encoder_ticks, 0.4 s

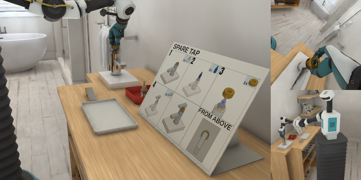R joints 59 28 42 51 -99 -79, 579 -402 1035, 0 0 -100, 42 91 0, 40, tips 15 20 124, 24 75 125, 6 76 125, -10 43 56, -22 42 51. Torso joints 455. Base. Camera -375 -1354 1286, 71 61 -34, 65 -76 0
2724,2364,2527,2633,925,1154,40,15,20,124,24,75,125,6,76,125,-10,43,56,-22,42,51,455,0,0,2048

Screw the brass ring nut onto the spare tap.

2726,2361,2500,2627,942,1136,25,17,45,117,22,62,122,5,63,121,-11,43,56,-22,42,51,455,0,0,2048
